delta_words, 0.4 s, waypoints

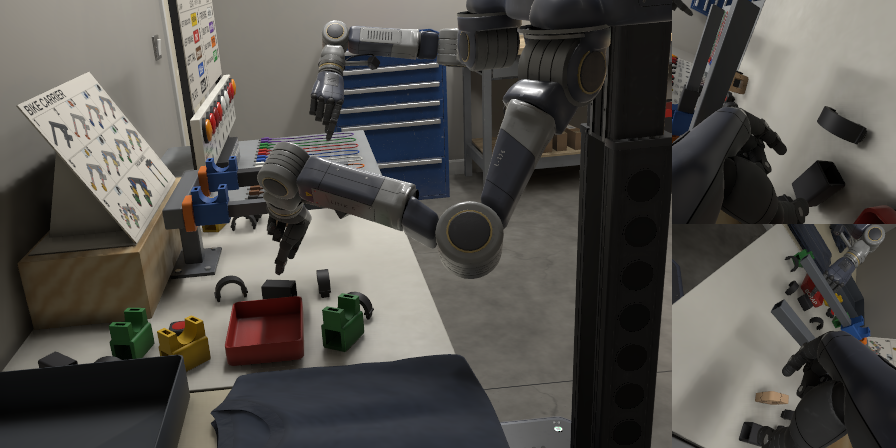R -47 360 1658, -25 97 -1, 5 0 -100, 39, tips 15 10 124, 15 84 126, 6 44 74, -10 40 66, -22 39 59. L -129 480 1166, -33 94 9, -25 0 -97, 33, tips 15 -14 124, 15 -80 125, 6 -44 74, -10 -40 66, -22 -39 60. Base. Camera 560, -3 34 94, 100 8 0

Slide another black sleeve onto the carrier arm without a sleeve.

R right 0 open 1t500500500i500500500m500500499r500500500l500500500 L left 6 down 20 near 1 tipaway 0t500498500i500502500m500500500r500500500l500499499 B500500500
